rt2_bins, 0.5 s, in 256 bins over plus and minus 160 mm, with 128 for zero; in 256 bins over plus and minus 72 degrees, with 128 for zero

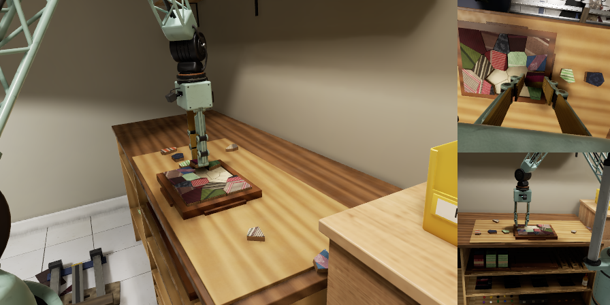R 527 529 880, -1 -1 -100, 1 100 -1, 52. Base. Camera 234 -412 1230, 37 87 -33, 91 -41 -7

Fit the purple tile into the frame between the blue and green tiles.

0 128 129 127 128 128 129 192 128 128 128
